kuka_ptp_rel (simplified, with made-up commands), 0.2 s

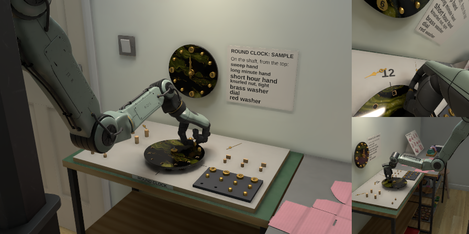R joints 16 20 78 -27 -72 48, 656 -237 895, 0 0 -100, 48 -87 0, 0, tips 22 41 128, 25 68 131, 8 53 79, -14 50 70. Torso joints 768. Base. Camera -572 -467 1517, 90 22 -38, 23 -97 -2

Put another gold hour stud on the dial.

PTP_REL {A1 0.05, A2 -0.15, A3 1.00, A4 0.14, A5 -0.71, A6 -0.43}
GRIP(0.0)
SET_thumb({thumb_x -0.8, thumb_y -2.7, thumb_z 0.4})
SET_index({index_x -0.8, index_y 3.0, index_z 1.5})
